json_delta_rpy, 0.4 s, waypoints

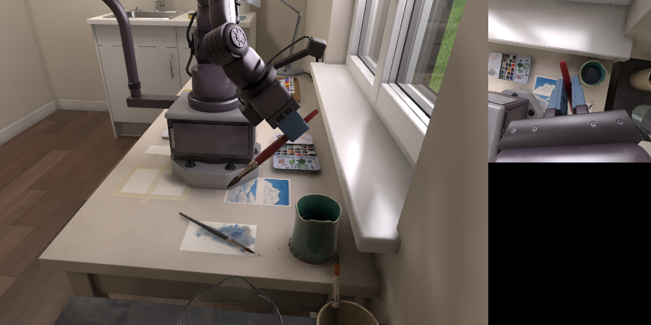R 235 181 226, -21 60 -77, 94 33 0, 11. Camera 760 147 459, -86 -9 -50, -10 99 0

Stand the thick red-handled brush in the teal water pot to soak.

{"arm": {"position": {"x": -10.4, "y": 113.1, "z": 27.1}, "rotation": {"roll": 16.1, "pitch": 5.6, "yaw": 23.3}, "grip": 0.00}}
